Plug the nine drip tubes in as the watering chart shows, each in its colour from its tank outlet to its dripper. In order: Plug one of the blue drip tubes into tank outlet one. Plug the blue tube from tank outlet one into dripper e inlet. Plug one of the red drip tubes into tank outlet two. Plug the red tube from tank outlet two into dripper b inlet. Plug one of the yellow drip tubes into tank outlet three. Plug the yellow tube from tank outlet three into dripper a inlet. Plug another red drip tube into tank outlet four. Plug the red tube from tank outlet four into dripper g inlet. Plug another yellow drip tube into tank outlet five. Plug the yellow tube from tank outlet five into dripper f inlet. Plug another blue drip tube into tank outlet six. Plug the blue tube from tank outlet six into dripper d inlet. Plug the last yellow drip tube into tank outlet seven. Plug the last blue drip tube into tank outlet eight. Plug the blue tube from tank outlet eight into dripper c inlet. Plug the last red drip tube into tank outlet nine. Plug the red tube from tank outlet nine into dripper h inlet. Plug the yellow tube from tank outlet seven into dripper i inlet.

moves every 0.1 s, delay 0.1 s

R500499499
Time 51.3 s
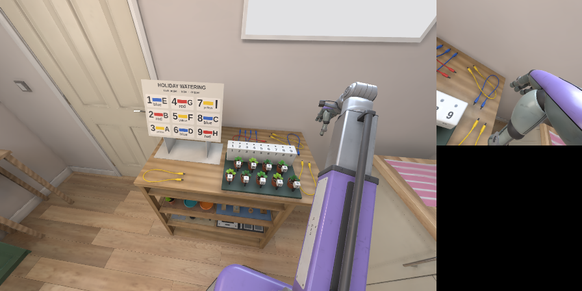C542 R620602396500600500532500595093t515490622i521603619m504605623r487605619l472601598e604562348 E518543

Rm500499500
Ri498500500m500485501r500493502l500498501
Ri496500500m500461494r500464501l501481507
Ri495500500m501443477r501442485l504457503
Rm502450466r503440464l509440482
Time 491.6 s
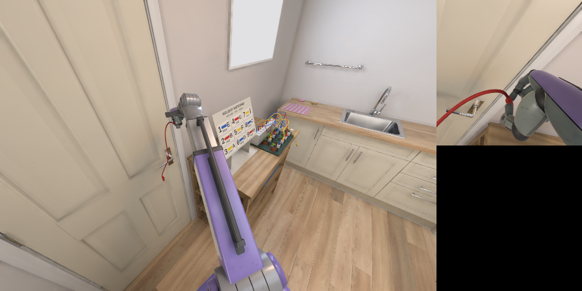C536 R444592420478597513447477582000t518537603i519559604m507532570r492529564l483531556e480563373 E460536

R492496463484490509500
R492497465484489508500
R492498465484489507500
R491498466484488507500
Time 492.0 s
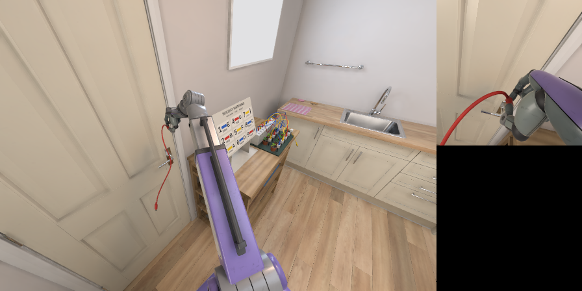C536 R440591405466594490439486578000t518537603i519559604m507532570r492529564l483531556e483562370 E460536

R492498468485488506500
R494498474487490505500
R496498480490493504500
R496499485492494503500
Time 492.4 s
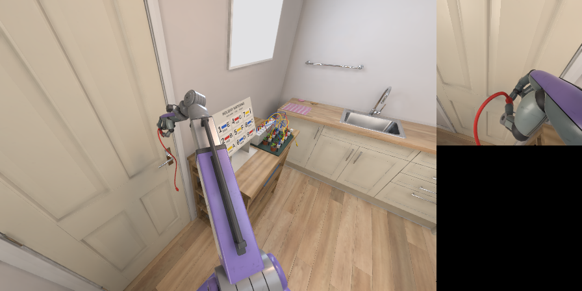C536 R436589390462586466428496569000t518537603i519559604m507532570r492529564l483531556e484562370 E460536

R497499487493494502500t502519488i504481486
R497499488494495502500t501515492i503485490m500500499r499500498l501500500
R498499489495496502500t500510495i502489493l501500499
Rt500509496i501490494l501500500
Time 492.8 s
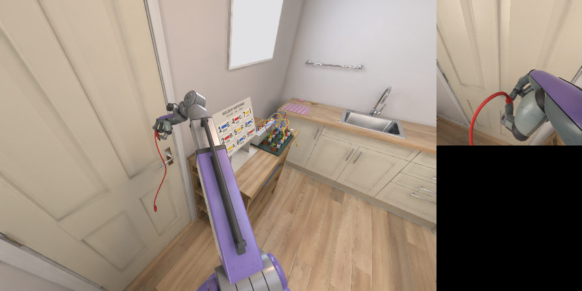C536 R434589384462581456423499564000t517538603i519559604m507532569r492529563l483531556e484563371 E460536

Rt501509495r500500499
R500500500499499500500
hold
hold
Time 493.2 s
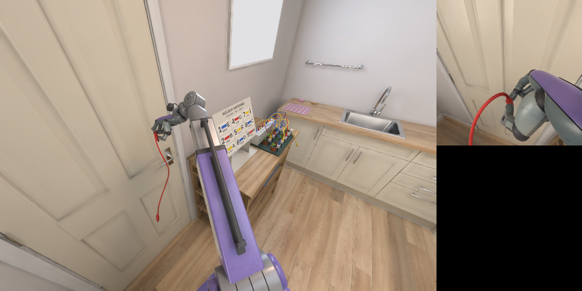C536 R434589383463580453422500562000t517537603i519560605m507532569r492529563l483531555e483564371 E460536

R501499499
hold
hold
R501499500
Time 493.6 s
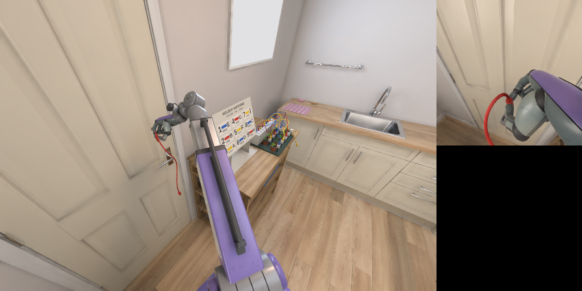C536 R434589383463580453422500562000t517537603i519560605m507532569r492529563l483531555e483564371 E460536

hold
hold
hold
hold
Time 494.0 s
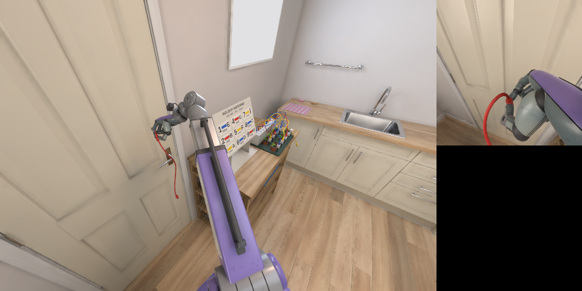C536 R434589383463580453422500562000t517537603i519560605m507532569r492529563l483531555e483563371 E460536

hold
hold
hold
hold
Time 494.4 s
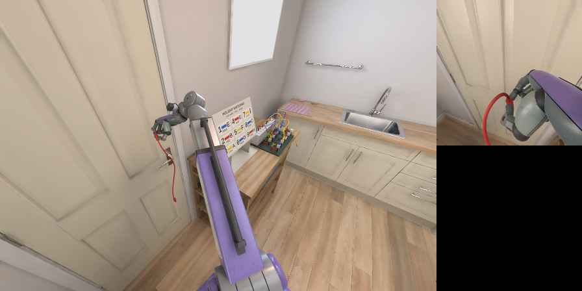C536 R434589383463580453422500562000t517537603i519560605m507532569r492529563l483531555e483563371 E460536

hold
hold
hold
hold
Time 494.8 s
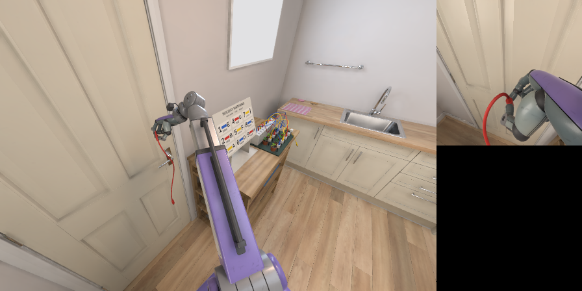C536 R434589383463580453422500562000t517537603i519560605m507532569r492529563l483531555e483563371 E460536

hold
hold
hold
hold
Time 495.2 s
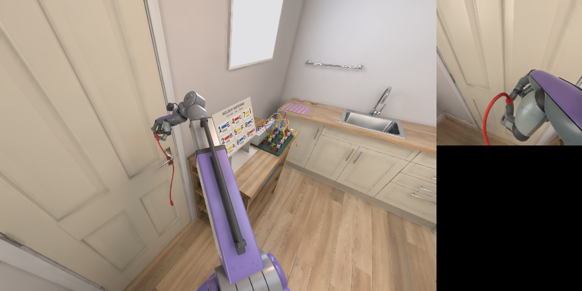C536 R434589383463580453422500562000t517537603i519560605m507532569r492529563l483531555e483563371 E460536

hold
hold
hold
hold
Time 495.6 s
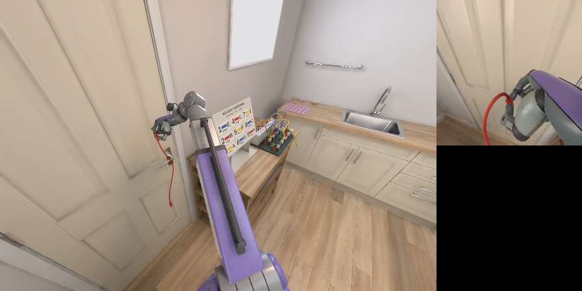C536 R434589383463580453422500562000t517537603i519560605m507532569r492529563l483531555e483563371 E460536

hold
hold
hold
hold
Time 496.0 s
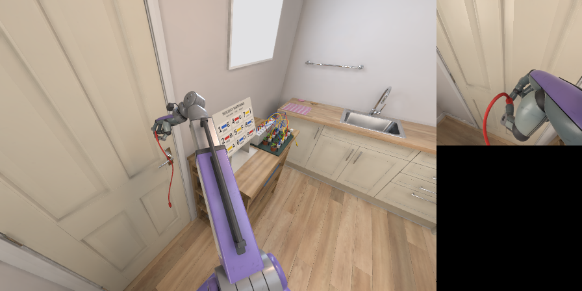C536 R434589383463580453422500562000t517537603i519560605m507532569r492529563l483531555e483563371 E460536

hold
hold
hold
hold
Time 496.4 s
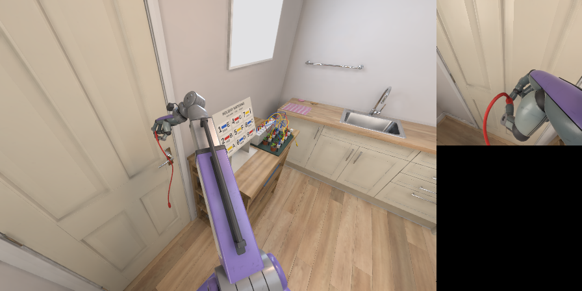C536 R434589383463580453422500562000t517537603i519560605m507532569r492529563l483531555e483563371 E460536

hold
hold
B498498500
B493493500
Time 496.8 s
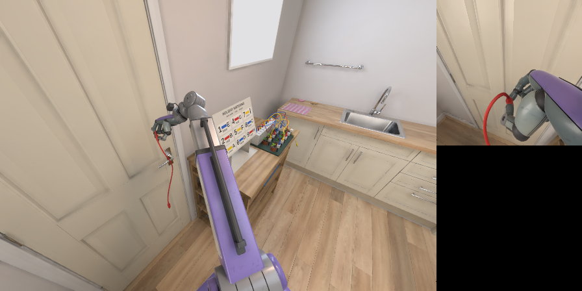C536 R434589383463580453422500562000t517537603i519560605m507532569r492529563l483531555e483563371 E460536

B487486500
B481480500
B475474500
B470469500
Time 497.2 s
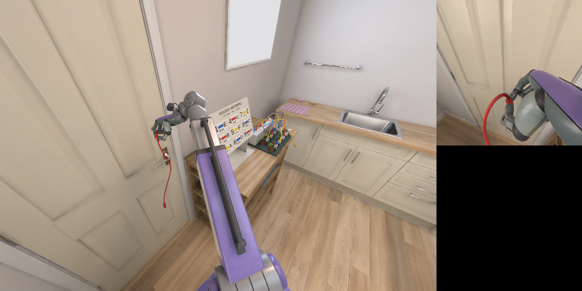C536 R434589383463580453422500562000t517537603i519560605m507532569r492529563l483531555e486563371 E460536

B466465500
B462461500
B458457500
B455453501
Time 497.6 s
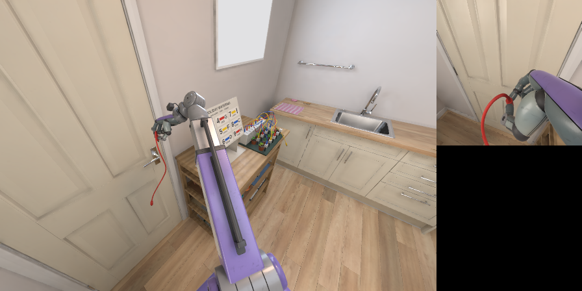C536 R434589383463580453422500562000t517537603i519560605m507532569r492529563l483531555e484563371 E460536

B454451501
B452450500
B451450500
B452451500
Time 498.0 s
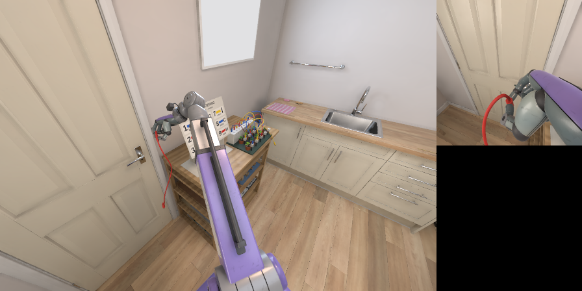C536 R434589383463580453422500562000t517537603i519560605m507532569r492529563l483531555e487563371 E460536

B453451500
B456454500
B458456500
B460459500
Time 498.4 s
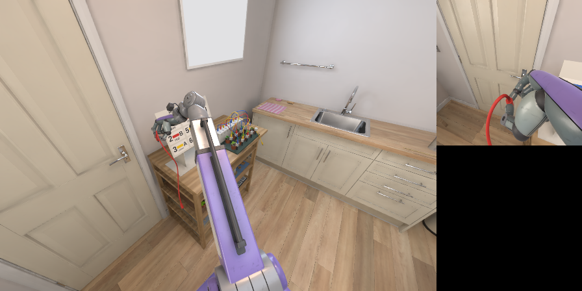C536 R434589383463580453422500562000t517537603i519560605m507532569r492529563l483531555e487563371 E460536

B465463501
B469468501
B475474500
B479479500
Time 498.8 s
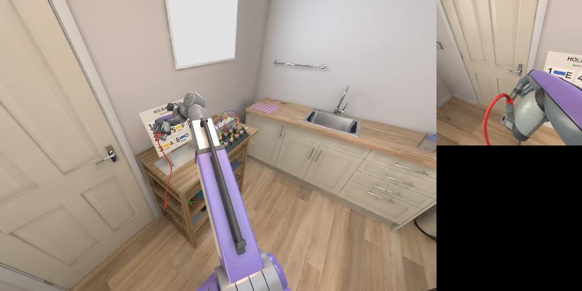C536 R434589383463580453422500562000t517537603i519560605m507532569r492529563l483531555e483564371 E460536

B485484500
B491491500
B497496500
B501497500
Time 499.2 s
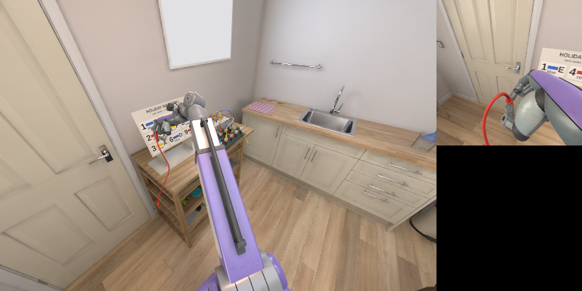C536 R434589383463580453422500562000t517537603i519560605m507532569r492529563l483531555e483564371 E460536

B502494500
B502490500
B503486500
B504481500
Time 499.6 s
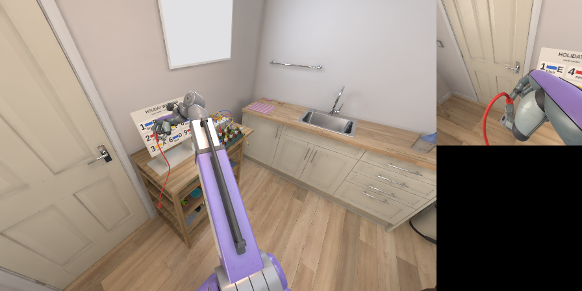C536 R434589383463580453422500562000t517537603i519560605m507532569r492529563l483531555e484563371 E460536

B505477500
B505473500
B506470500
B507467500
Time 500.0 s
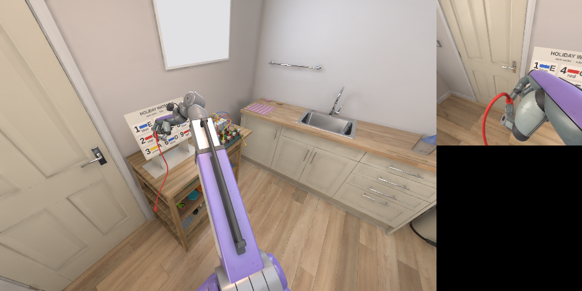C536 R434589383463580453422500562000t517537603i519560605m507532569r492529563l483531555e485563373 E460536

B508463500
B508459499
B509455499
B510452500
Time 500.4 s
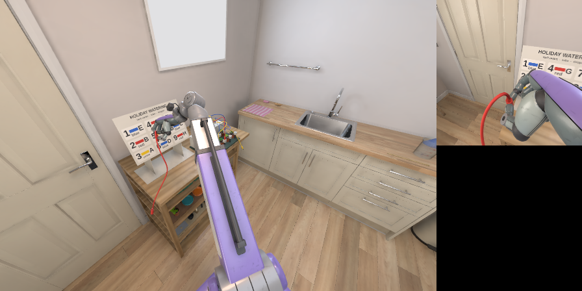C536 R434589383463580453422500562000t517537603i519560605m507532569r492529563l483531555e484563372 E460536

B511450500
B511447500
B511444500
B512442500
